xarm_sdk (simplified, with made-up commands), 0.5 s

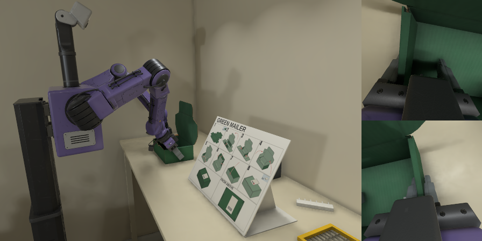R 515 -40 32, 57 -7 -82, -15 -99 -2, 15. L 535 163 19, 20 2 -98, -13 -99 -5, 71. Base. Camera -21 -1144 476, 44 88 -21, 89 -45 -4
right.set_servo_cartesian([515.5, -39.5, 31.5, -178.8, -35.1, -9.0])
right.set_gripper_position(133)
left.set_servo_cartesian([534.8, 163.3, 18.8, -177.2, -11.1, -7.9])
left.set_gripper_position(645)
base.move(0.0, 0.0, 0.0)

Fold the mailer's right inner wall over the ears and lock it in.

right.set_servo_cartesian([517.6, -40.8, 28.5, -179.6, -35.1, -9.1])
right.set_gripper_position(56)
left.set_servo_cartesian([533.6, 163.9, 7.9, -175.9, -10.7, -8.4])
left.set_gripper_position(651)
